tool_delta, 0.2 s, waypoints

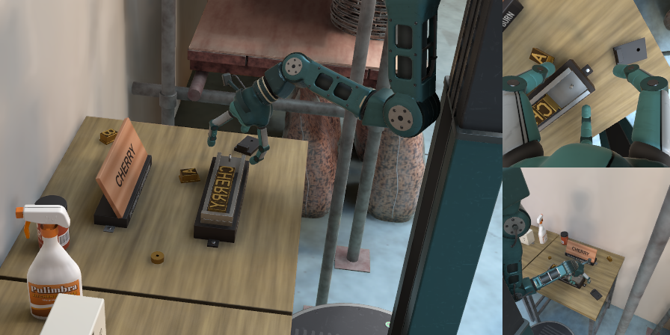R 32 959 1526, -22 95 22, 95 16 27, 98, tips 0 -62 152, 48 27 152, -48 28 153. Camera 1791, 4 56 83, 100 -6 0

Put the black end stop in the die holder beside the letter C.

R529519511497502506481t500508500i489494498m510494498
